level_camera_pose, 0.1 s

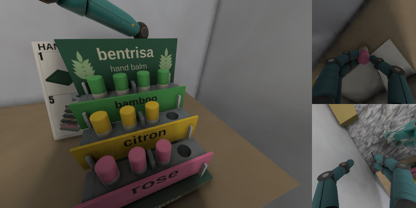R 400 -51 -250, 0 100 0, -99 0 15, 48, tips 0 -33 145, 12 32 146, -12 32 147. L -66 221 546, 1 100 0, 87 -1 -50, 23, tips 0 21 145, 12 -20 146, -12 -18 147. Base. Head 44 33. Camera 291, 0 55 84, 100 0 0
R600487188500600500401500515048t500500500i500500500m500500500 L483555386501600500587499450023t500500500i500500500m500500500 B500500500 E500500

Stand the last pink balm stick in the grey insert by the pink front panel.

Ri500501500 L483555386501600500587499450020t500501500i500504500m500501500 E499500
